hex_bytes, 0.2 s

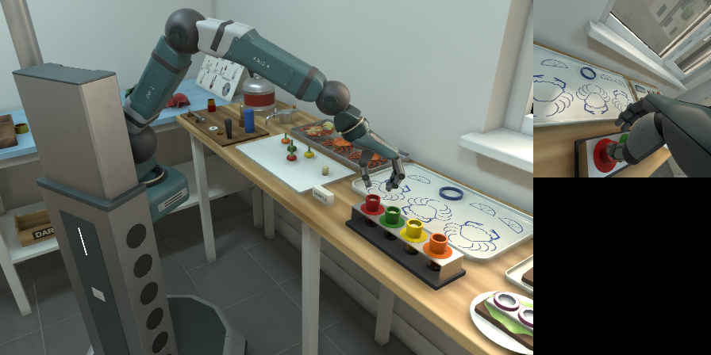R 247 489 883, 0 100 -1, 96 0 -27, 32, tips 15 24 124, 24 70 125, 7 71 126. Base. Camera 605, -2 46 89, 100 4 0

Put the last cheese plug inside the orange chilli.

9E969C8697F880F732AA6800800800800800800800800800800800800
